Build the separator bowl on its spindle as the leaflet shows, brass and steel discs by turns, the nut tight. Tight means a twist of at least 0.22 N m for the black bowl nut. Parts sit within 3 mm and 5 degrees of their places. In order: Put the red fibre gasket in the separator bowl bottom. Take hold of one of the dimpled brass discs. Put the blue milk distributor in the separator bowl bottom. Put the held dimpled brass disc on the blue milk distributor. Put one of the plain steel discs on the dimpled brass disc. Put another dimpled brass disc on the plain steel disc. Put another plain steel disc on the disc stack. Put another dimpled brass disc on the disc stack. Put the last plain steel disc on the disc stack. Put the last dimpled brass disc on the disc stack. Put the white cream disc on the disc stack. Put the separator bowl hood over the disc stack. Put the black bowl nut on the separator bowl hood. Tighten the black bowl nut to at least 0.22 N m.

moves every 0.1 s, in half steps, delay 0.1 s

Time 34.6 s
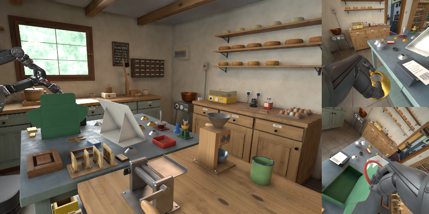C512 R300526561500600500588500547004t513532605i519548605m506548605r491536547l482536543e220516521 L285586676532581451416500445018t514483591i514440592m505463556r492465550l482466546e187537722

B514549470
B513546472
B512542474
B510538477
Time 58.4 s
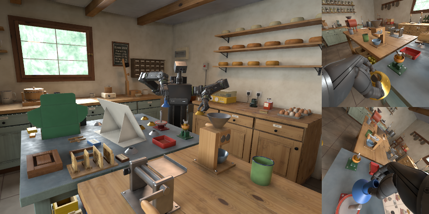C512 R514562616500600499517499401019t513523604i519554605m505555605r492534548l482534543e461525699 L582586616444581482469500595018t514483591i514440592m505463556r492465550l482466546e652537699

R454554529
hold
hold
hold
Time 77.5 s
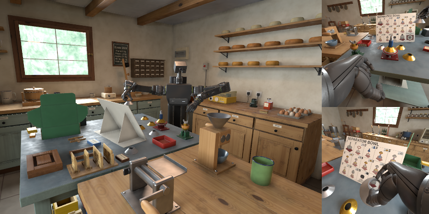C512 R438571631546581464438499421019t514517591i514559592m505538553r491536547l482535543e423552740 L561596654445581521535500594025t514487591i513435592m505463562r492466556l482467550e658545702

R632498484499454497500
R634500485499454497500
R634500485498456499500e526476440
R632500484500456500500
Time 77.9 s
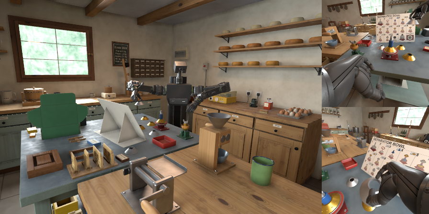C512 R462571628554581478462500408019t514517591i514559592m505538553r491536547l482535543e426549732 L561596654445581521535500594025t514487591i513435592m505463562r492466556l482467550e658544702

R632500484500456500500
R632500484501456498500
R635500484501456498500
R624516486501456498500e548500426
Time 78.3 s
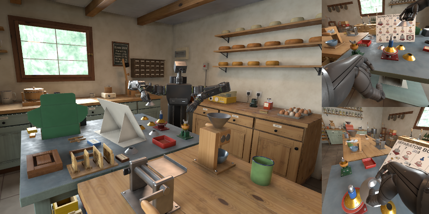C512 R482571626557581491484500401019t514517591i514559592m505538553r491536547l482535543e431546721 L561596654445581521535500594025t514487591i513435592m505463562r492466556l482467550e658544702

R606544488499456497500e545516431
R573552492499466497500e533520452
R539538496498480499500e520516470
Re509510487
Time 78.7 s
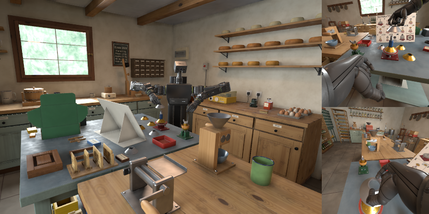C512 R503577623558581508513500401019t514517591i514559592m505538553r491536547l482535543e439547709 L561596654445581521535500594025t514487591i513435592m505463562r492466556l482467550e658544702

Rt499504498i500496499
Rm500499501r500500501l500500501
hold
Ri501495498m500499502
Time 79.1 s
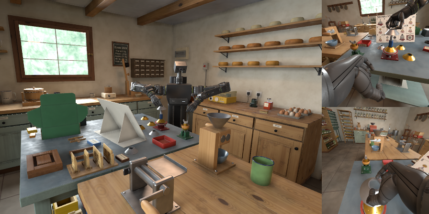C512 R505579623558581510517500401019t513517591i514560592m505538553r491536547l482535543e439548708 L561596654445581521535500594025t514487591i513435592m505463562r492466556l482467550e658544702

Rt500502499i501496499r500499502l501499502
R499500502m500500502
Rm500500502
Ri500496498r500500501
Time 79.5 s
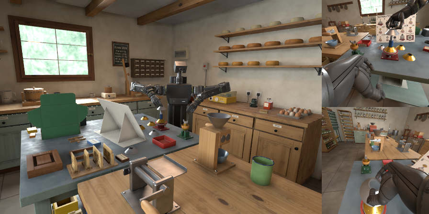C512 R505579623558581510517500401018t513518591i514560592m505537555r491535549l482534544e439548708 L561596654445581521535500594025t514487591i513435592m505463562r492466556l482467550e658544702

hold
hold
R499522502
R497546501
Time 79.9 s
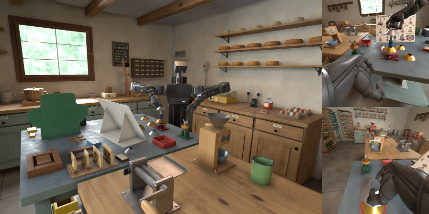C512 R505579623558581510517500401019t513518591i514560592m505537557r491535550l482534545e439548708 L561596654445581521535500594025t514487591i513435592m505463562r492466556l482467550e658544702

R496568499
R497574501501500498500
R499564502
R501552503500500500500
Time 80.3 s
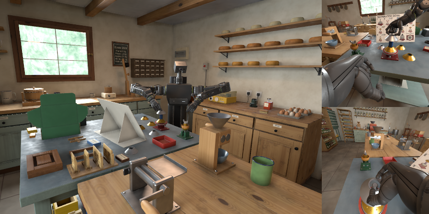C512 R505587622558581510517500401019t513518591i514560592m505537557r491535550l482534545e439553707 L561596654445581521535500594025t514487591i513435592m505463562r492466556l482467550e658544702

R501548503
R501552503e505514493
R501550503
R501542503
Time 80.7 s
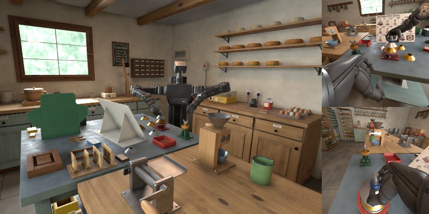C512 R505599623558581510517500401019t513518591i514560592m505537557r491535550l482534545e439557707 L561596654445581521535500594025t514487591i513435592m505463562r492466556l482467550e658544702

R501524503
hold
hold
hold
